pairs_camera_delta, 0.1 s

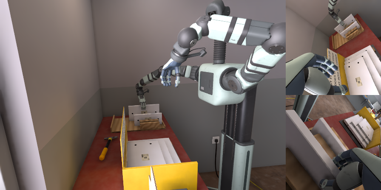R 9 116 1521, 7 93 36, 20 34 -92, 32, tips 13 17 105, 18 62 105, 4 62 105, -10 62 102. L 127 -47 705, 4 98 21, 50 16 -85, 36, tips 12 -15 104, 18 -64 105, 3 -64 105, -10 -64 102. Base. Camera 576, -4 -97 -22

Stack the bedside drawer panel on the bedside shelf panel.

R: position x=+0 y=+0 z=+0 grip=-8 thumb thumb_x=+0 thumb_y=+4 thumb_z=+0 index index_x=+0 index_y=-5 index_z=+0 middle middle_x=+0 middle_y=-3 middle_z=+0 ring ring_x=+0 ring_y=-5 ring_z=+0 | L: position x=+0 y=+0 z=+0 grip=-1 thumb thumb_x=+0 thumb_y=+0 thumb_z=+0 index index_x=+0 index_y=+0 index_z=+0 middle middle_x=+1 middle_y=+0 middle_z=+0 ring ring_x=+0 ring_y=+0 ring_z=+0 | base forward=+0 left=+0 turn_left=+0.0
